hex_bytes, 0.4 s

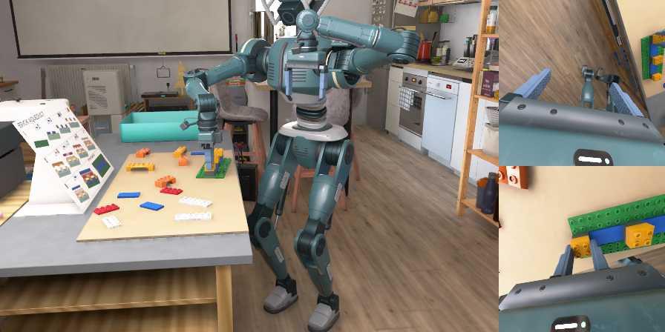R -140 435 1471, 2 100 -1, 9 0 100, 31. L 166 186 1382, -1 100 0, -76 -1 65, 110. Base. Camera 487, 0 29 96, 100 2 0

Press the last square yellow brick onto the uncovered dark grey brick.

7F58027F2800800800961800800800800800800000800800800
